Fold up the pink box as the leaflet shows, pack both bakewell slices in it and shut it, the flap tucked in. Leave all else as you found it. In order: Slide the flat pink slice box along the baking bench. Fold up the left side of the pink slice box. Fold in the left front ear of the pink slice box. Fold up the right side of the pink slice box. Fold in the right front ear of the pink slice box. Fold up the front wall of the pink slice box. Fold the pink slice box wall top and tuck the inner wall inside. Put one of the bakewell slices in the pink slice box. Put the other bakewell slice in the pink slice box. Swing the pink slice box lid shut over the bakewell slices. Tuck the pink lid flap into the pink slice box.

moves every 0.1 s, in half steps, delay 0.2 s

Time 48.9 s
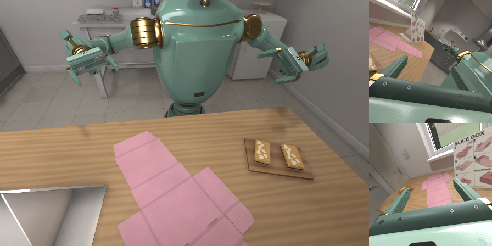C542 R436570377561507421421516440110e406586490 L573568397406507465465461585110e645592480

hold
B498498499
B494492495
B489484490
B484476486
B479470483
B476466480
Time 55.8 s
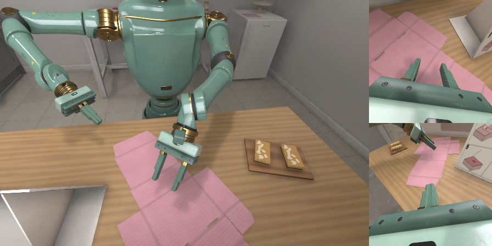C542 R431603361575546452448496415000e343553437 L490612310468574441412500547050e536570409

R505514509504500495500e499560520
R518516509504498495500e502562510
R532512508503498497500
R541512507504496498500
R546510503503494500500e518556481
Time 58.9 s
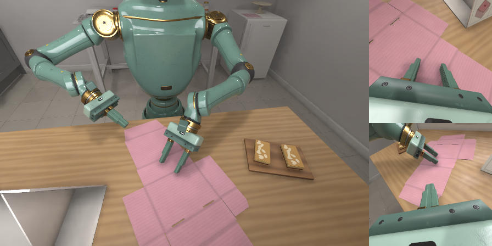C542 R454608364580545461456501410000e352584428 L492622335458573446422501562050e566583419

L506508602503524500500
L507508600503524500500
L507508600503522500500
L507508600504522498500
L507508600504522498500
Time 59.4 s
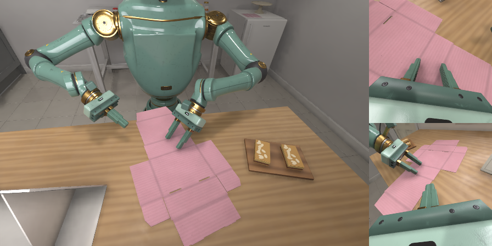C542 R454608364580545461456501410000e352584428 L494622360449573455435501576050e581585430

L506508597503522500500
L503508569503516500500
L501506534501508498495
R500508500 L496484517503504497500
R502520501 L495456522504502495484
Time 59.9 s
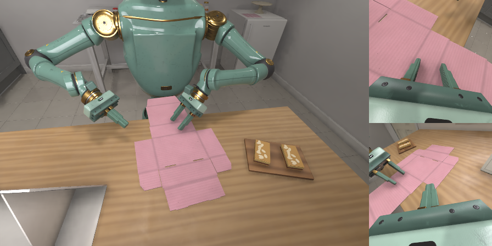C542 R454608364580546461456500410000e352584428 L495622381443574464448500585050e589585437

R500526503 L488454544503504493500
R500526503 L482482570505508491485
R500528503497500500500 L477502584506510489500
R502528501 L475506585507510488485
R502526501 L475506585507508488500
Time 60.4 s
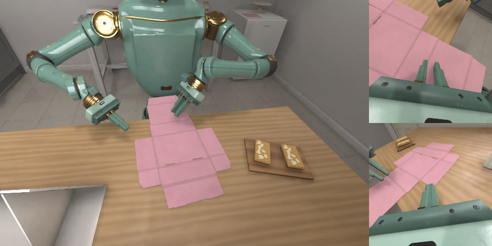C542 R455613364580545461456500410000e353587429 L492616393445578469451500587015e589581435

R500524503 L477506579506508489500
R500516503 L485504557505506491500
R500508500500502500500 L493502528
hold
L499500502
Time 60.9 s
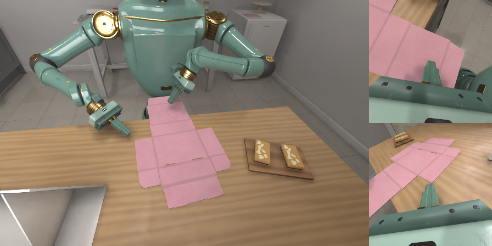C542 R455619364580545460456499410000e353589430 L486617411451584476457501590000e585580431

L499498502
hold
hold
hold
R500498487500494500500 L485508496500494500500
R500498474500490500500 L472518493500490500500
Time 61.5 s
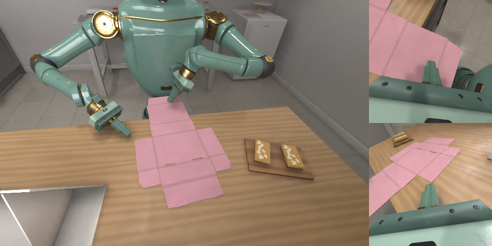C542 R455620364580545460455500411000e353589430 L486617411451584476457500590000e585580430

R498496468500488500500 L471528492500488500500
R497496472500490500500 L479532494500490500500
R500496484500494500500 L491534492
L499538492
R498498499 L504538485
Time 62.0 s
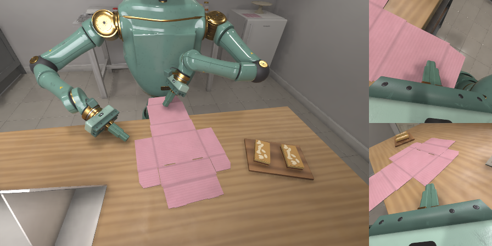C542 R455619358583545466462500407000e356590425 L481623410453584473450500587000e578586428

R503498500 L505536484
R521498493 L503522490
R541500487
R552500483
R554500484
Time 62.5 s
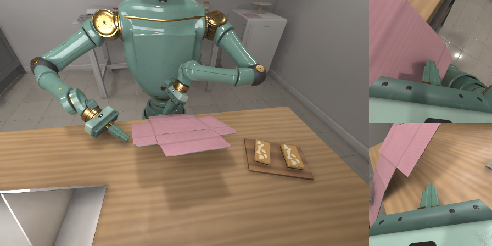C542 R457619356583545467463500407000e359592423 L481632407453584473450500587000e579589430

R552498483
R548498485 L500496500
R530500491 L498482509
L496466515
R500498500 L495454516
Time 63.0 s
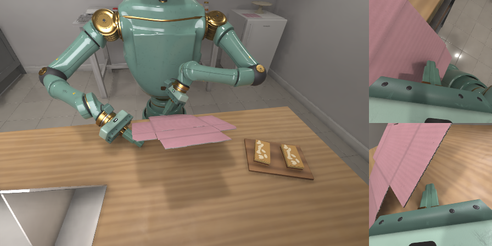C542 R471619352583545467463499407000e369597415 L481631407453584473450500587000e579589430

L498450509500498500514
L507452485501490498508
L515458458503480497500
L523470439505470497500
L529480426505466497516
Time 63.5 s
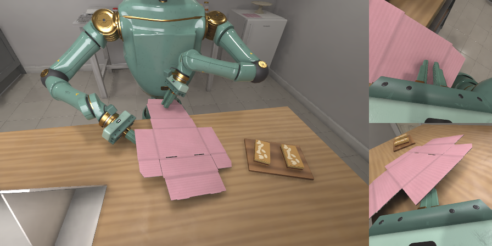C542 R471619352583545467463499407000e369597415 L482619406455584471445500584006e578582426

L531482420504464495500
L529482419504462495512
L528484423504462495500
L530486427504462495503
L529490438503462497500
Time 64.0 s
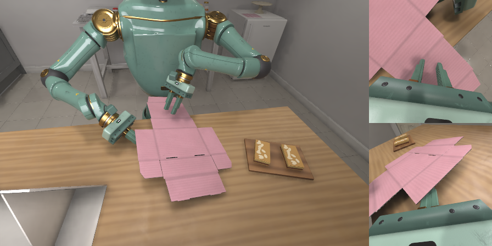C542 R471619352583545466463499407000e369597415 L489614386469587463422499562030e576576422

L526496454503462497500e490472487
L524500463501462498500e488464486
L522502466501464498505e490464487
L523502468501464498500e487468487
L523502468501462498500e484470487
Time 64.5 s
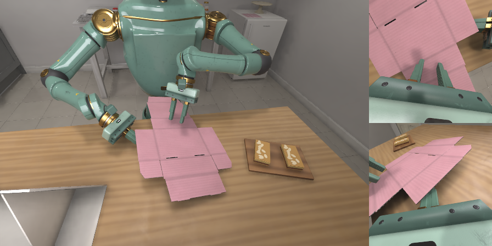C542 R471619352583545466463499407000e369597415 L496613372485589457405499532038e573569419

L521508471501464498500e484472487
L520516475501468498500e485478490
L514526483501480498500e491496495
L505534494500492500503e494504498
L502538501e498504499
